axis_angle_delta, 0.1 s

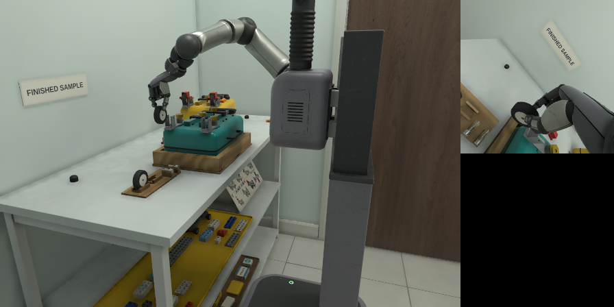R 455 93 973, 1 0 -100, 100 -2 1, 3, tips 13 28 104, 14 51 105, 5 37 53, -9 36 47. Base. Camera -98 977 1153, 33 -89 -31, -94 -34 -1

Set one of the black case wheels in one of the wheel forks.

position: 0.5 -3.2 2.7; rotation: -0.45 -0.24 -0.86 0.5; gripper: 0.0; thumb: 0.1 1.5 -0.6; index: 0.2 -1.6 -0.6; middle: 0.0 0.0 0.0; ring: 0.0 0.0 0.1
